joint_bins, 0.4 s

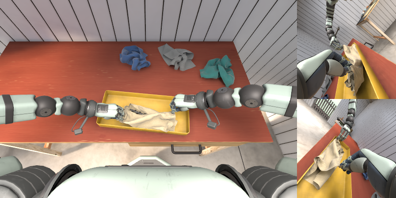R joints 106 65 47 131 14 -5 -104, 353 -105 965, -1 29 -96, 30 92 27, 0, tips 11 40 104, 19 41 105, 3 38 105, -10 38 102. L joints 107 64 31 126 -1 -20 -128, 332 119 937, 7 -41 -91, 0 91 -41, 0, tips 11 -35 104, 18 -42 105, 4 -35 102, -11 -38 102. Torso joints 801. Base. Head 0 62. Camera 118 0 1515, 47 0 -88, 0 -100 0

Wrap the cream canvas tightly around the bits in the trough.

143 136 127 141 145 114 136 0 128 128 128 128 128 128 128 128 128 128 128 128 128 130 126 130 129 128 127 0 128 128 128 128 128 128 128 128 128 128 128 128 128 128 128 128 128 128
